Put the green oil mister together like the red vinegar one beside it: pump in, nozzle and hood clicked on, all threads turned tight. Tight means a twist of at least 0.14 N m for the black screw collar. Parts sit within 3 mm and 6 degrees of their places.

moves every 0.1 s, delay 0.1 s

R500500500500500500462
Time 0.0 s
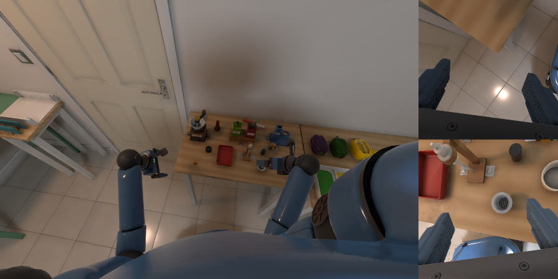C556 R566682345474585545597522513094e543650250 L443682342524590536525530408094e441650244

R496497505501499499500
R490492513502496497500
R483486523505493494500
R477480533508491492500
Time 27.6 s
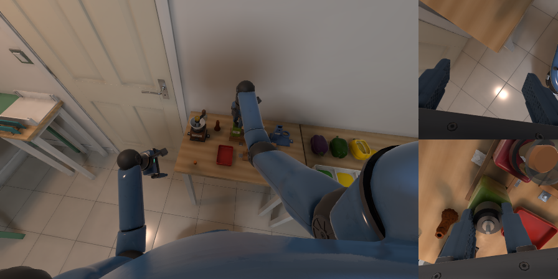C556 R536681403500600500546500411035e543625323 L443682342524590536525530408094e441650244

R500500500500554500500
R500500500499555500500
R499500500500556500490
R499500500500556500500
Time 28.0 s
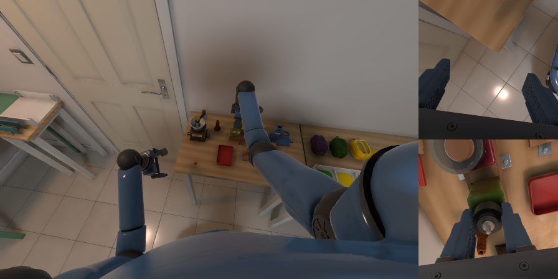C556 R536681403500600500467500405035e543625323 L443682342524590536525530408094e441650244

R500500500500555500500
R500500500500553501500
R500500500500540501500
R500500500500526500500
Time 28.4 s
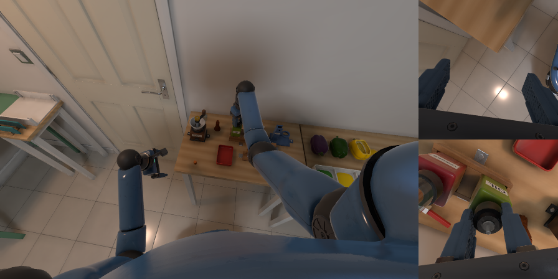C556 R536681402500600500410500457035e543625323 L443682342524590536525530408094e441650244

R500500500500520500500
R500500500500518500500
R500500500500518500500
R500500500500521500500
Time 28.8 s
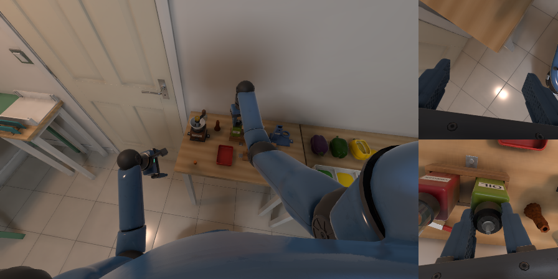C556 R536681402500600500401500487035e543625323 L443682342524590536525530408094e441650244

R500500500500534500500
R500500500501548500500
R500500500501554500500
R500500500500553501500
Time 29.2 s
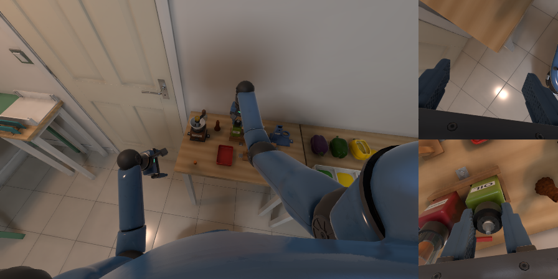C556 R536681402500600500410500544035e543625323 L443682342524590536525530408094e442650244

R500500500500540501500
R500500500501526500500
R500500500500488500500
hold
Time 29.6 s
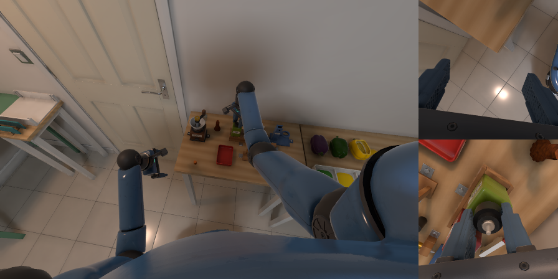C556 R536681402500600500441500580035e543625323 L443682342524590536525530408094e441650244

hold
hold
hold
R500500500500507500500
R500500500500515500500
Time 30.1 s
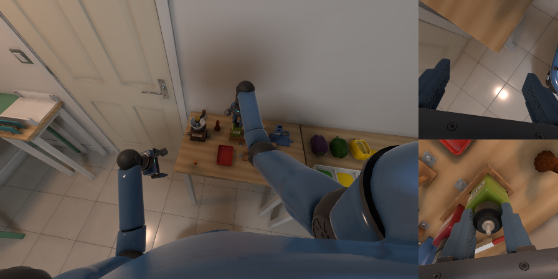C556 R536681402500600500429500571035e543625323 L443682342524590536525530408094e442650244

R500500500500518500500
R500500500500519500500
R500500500500519500500
R500500500500518500500
